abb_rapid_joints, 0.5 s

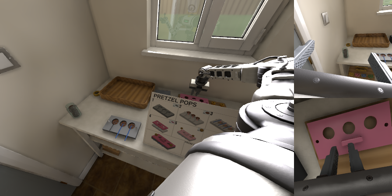R joints 69 86 -97 68 -91 53 42, 356 -667 106, 14 -20 -97, -83 -56 0, 21. L joints -5 38 64 113 114 -87 121, 339 423 423, 77 -63 -7, -61 -71 -35, 110. Torso joints 474. Base. Head -36 42. Camera 108 -49 573, 60 -44 -67, -59 -81 0
T_ROB_R: MoveAbsJ [69.4,85.8,-96.7,68.0,-91.0,53.1,41.7], vmax, fine, tool0;
T_ROB_R: g_MoveTo 21.4;
T_ROB_L: MoveAbsJ [-5.1,38.1,63.9,113.1,113.6,-86.8,121.2], vmax, fine, tool0;
T_ROB_L: g_MoveTo 110.0;
Set_torso [473.7];
Set_base [0.0,0.0,0.0];
Set_head [-36.1,42.0];

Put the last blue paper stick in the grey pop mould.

T_ROB_R: MoveAbsJ [67.0,101.4,-106.0,76.7,-84.4,40.2,31.2], vmax, fine, tool0;
T_ROB_L: MoveAbsJ [-5.1,38.2,63.9,113.1,113.6,-86.8,121.2], vmax, fine, tool0;
